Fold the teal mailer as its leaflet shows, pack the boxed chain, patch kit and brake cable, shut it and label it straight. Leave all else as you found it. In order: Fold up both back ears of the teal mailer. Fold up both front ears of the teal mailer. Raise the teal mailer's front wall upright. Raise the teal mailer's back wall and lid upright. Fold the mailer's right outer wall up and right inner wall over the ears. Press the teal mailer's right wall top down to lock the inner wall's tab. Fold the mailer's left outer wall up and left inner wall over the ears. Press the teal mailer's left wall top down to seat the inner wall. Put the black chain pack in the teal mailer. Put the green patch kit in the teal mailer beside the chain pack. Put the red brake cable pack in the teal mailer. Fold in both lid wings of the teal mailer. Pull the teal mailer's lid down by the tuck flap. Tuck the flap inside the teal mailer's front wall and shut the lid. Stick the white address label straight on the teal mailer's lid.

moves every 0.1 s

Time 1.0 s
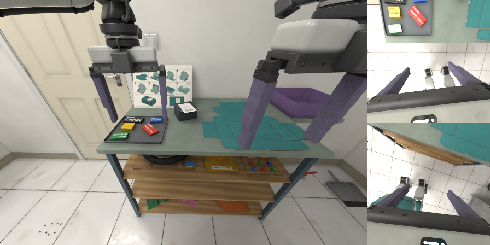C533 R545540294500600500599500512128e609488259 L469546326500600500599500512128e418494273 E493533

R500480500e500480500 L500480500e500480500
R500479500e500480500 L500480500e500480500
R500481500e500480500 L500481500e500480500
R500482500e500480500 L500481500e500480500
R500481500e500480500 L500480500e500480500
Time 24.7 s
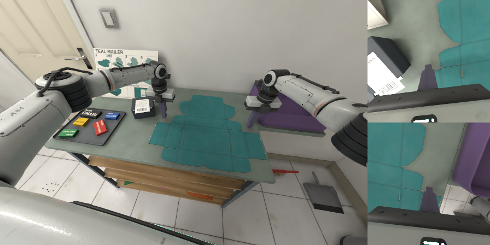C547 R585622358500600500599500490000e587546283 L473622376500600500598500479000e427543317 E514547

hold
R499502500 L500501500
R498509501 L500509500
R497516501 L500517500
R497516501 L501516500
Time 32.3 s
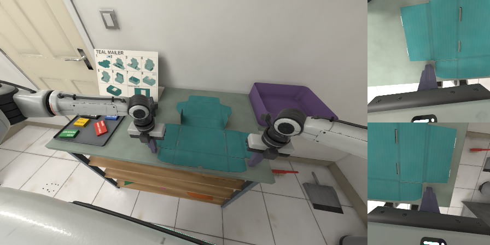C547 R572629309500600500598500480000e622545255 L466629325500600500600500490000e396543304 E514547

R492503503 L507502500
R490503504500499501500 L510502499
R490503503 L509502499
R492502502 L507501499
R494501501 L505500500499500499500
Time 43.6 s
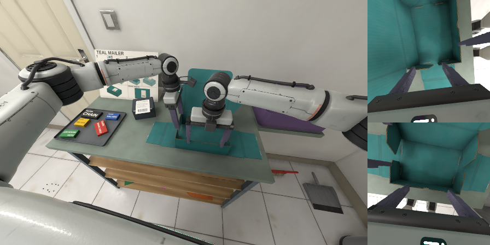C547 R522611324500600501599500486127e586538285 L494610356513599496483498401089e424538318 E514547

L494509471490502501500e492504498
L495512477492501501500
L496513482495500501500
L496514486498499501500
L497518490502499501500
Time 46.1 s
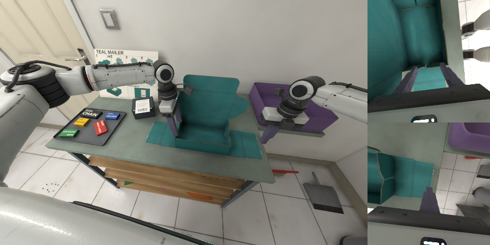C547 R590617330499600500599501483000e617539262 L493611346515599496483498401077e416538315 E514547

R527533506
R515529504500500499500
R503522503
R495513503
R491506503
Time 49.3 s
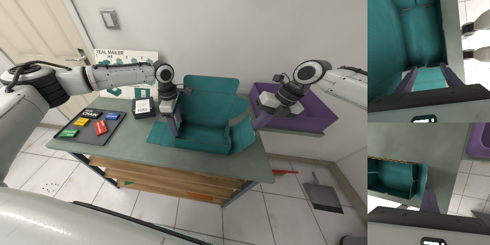C547 R572603335480598504596521484000e616538264 L493611346515599496483498401076e416539315 E514547

R500503503e499496502
Re499497501
R500501503
hold
hold
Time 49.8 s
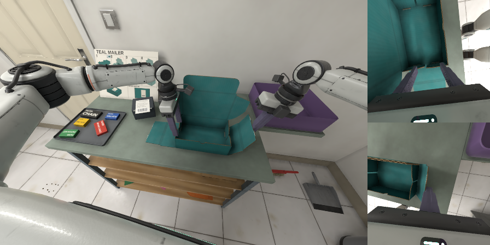C547 R572604335480598504596521484000e615537264 L493611346515599496483498401076e416539315 E514547

R490501504500500506540
R480501505501500512540
R474505506502500515540
R469509507503500516540
R468511507502500512540
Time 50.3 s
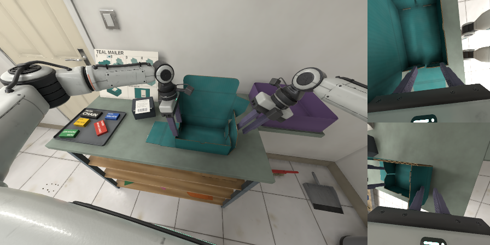C547 R560605338458590507589543485040e616543263 L493611346515599496483498401077e416539315 E514547

R469512507501500507540
R469513507e490506510
R470514506500499500500e487504513
R480514505499499493500e485498515
R491513503497500487500e483491517
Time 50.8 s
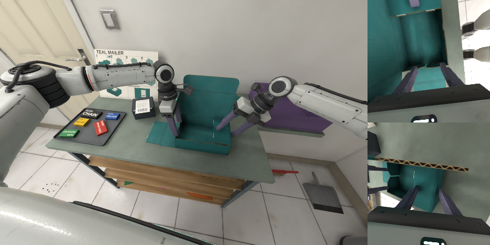C547 R546611340460591507590540486070e610546269 L493611346515599496483498401077e416539315 E514547

R497510502497500484500
R499509502497500482500
R501510502497501482500
R503512501497500482500
R507515501497500484500
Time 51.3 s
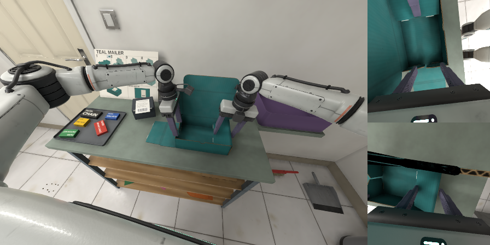C547 R546616340491600502598509484070e598540279 L493611346515599496483498402077e416539315 E514547

R511518500497500488500
R515518499499500493500
R517517499
R512511500
hold
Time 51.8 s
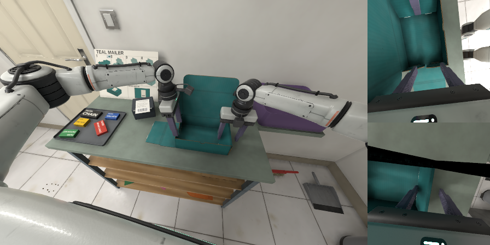C547 R552623339499600501599501484070e597542279 L493611346515599496483498402077e416539315 E514547

hold
R500502502499500499460
R500502502499500499460
R501502501500500500460
hold
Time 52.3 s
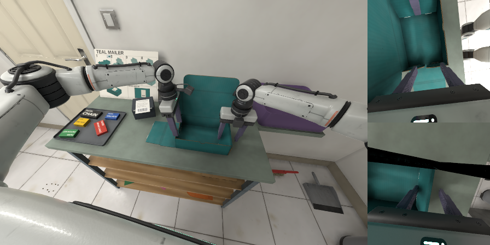C547 R552623339500600501599500484058e596542279 L493611346515599496483498402077e416539315 E514547

hold
R501501502499500500460
R501501502499500500470
hold
hold
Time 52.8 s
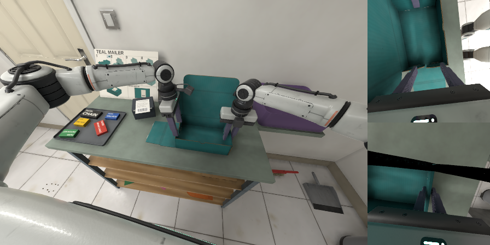C547 R552623339499600500599501484009e596542279 L493611346515599496483498402077e416539315 E514547

hold
hold
R501501502
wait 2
R501502502500500500504 L497509499503497505493
L498496497504493508500
R501503501 L506483494504490506500
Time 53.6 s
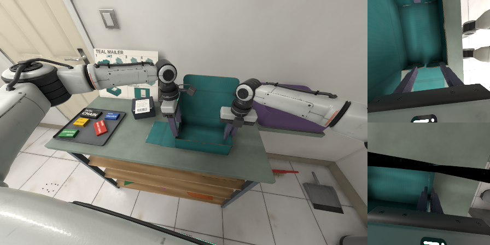C547 R552622338500600500599500484009e596542279 L492610345509600498488499401076e418537315 E514547

R501504500 L515474493505487502500
L522482490503487496500e505488501
R500505500 L528494489503488489493
L530499489504489486500
R500506500 L530500489504489486493
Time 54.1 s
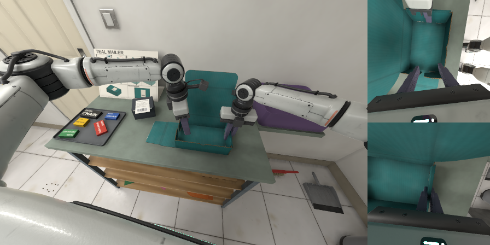C547 R553623339500600500599500484009e596542279 L505602339520598509512507401063e419534316 E514547

R500507500 L530500489504488486500
L530499489504488486493
R500508500 L529498490504489486500
R500509500 L529499490504489486493
L529499490505488486500
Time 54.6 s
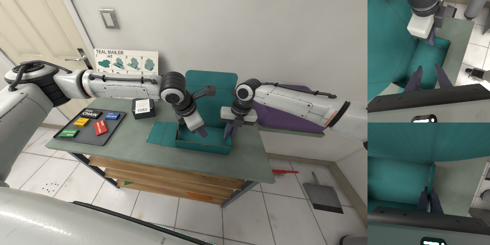C547 R553623339500600500599500484009e596542279 L522601333541588524536509407042e419539316 E514547

R500510500 L529499490504488486493e510512502
R500511500 L529498490504489486500e515514502
L528498491504489487493e517518502
R500512500 L529498492504488486500e521523501
L530499494504489486493e524524500
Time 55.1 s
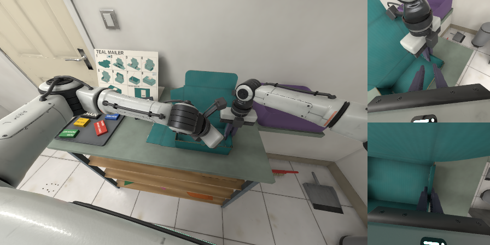C547 R553623339500600500599500484009e596543279 L538600327555573542557504418028e428548317 E514547

R500513499 L530504501504492489500
L528511510503494493493
R500513499 L520516512501497497500
R500514499 L511518509500499499495
R500515499 L504516505
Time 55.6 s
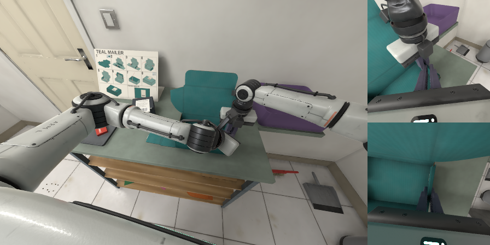C547 R553623339500600501599500484009e596543279 L550605330558564550565500424008e438558316 E514547

R500515499 L501515502500500500497
R500515499e498503501 L501516502
R500517499 L498521504499500502500
R500517499499500500504 L498526502
R500516499 L498530500
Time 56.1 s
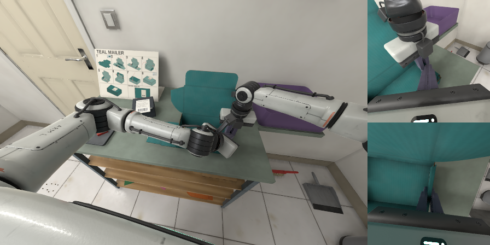C547 R553625340500600501599500484009e596543280 L551608331560561552565501424000e438561315 E514547

R500516499 L498530499e502506498
Le503503499
hold
hold
hold
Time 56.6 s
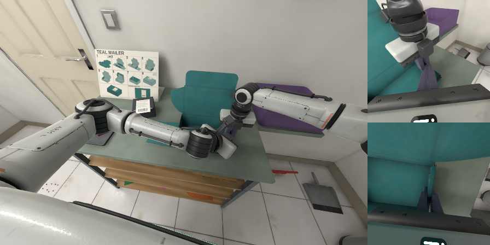C547 R553626340500600501599500484009e596543280 L551608332561559553565501424000e438562315 E514547

hold
hold
L498517498
L496504497
L491488494
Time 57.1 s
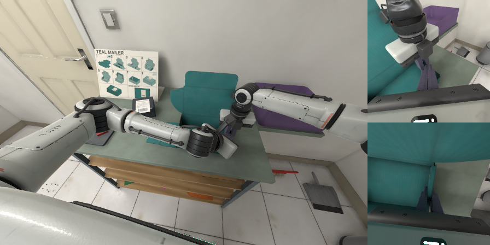C547 R553626339500600501599500484010e596543280 L551608330560562551565500424000e438560315 E514547

L481475489497499503500e491480505
L467477494495496504500e479476505
L456491502491493507500
L452500509488491509500
L452504513487490509500
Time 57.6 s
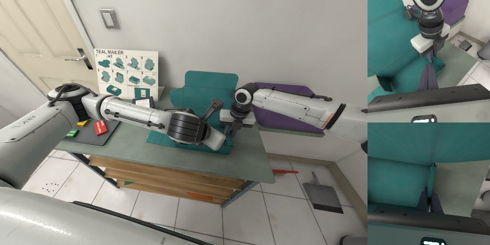C547 R553626339500600501599500484009e596543279 L532600329548574547572497431000e427551316 E514547

L453504514487489509500
L454503514488489510500e479483497
L455504515488489510500
L454504515487489509500
L454504513487490509500
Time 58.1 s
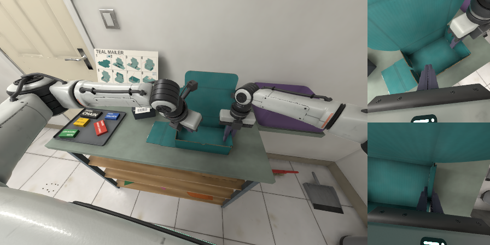C547 R553626339500600501599500484009e596543279 L505601336525590535586496448000e413544314 E514547

L455503513488490509500
L454504514488489509500
L453505515488489508500
L452507516488488506500e484496492
L451510517488488505500e485497492
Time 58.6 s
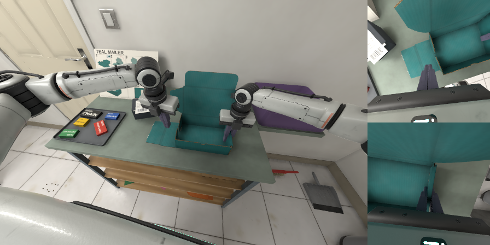C547 R553627339500600501599500484009e596543279 L479604343506599516595499468000e404542309 E514547

L452513518488489504500e486501492
L454517519490490503500e487503492
L459525519494493503500
L465532518497496502500
L474536515
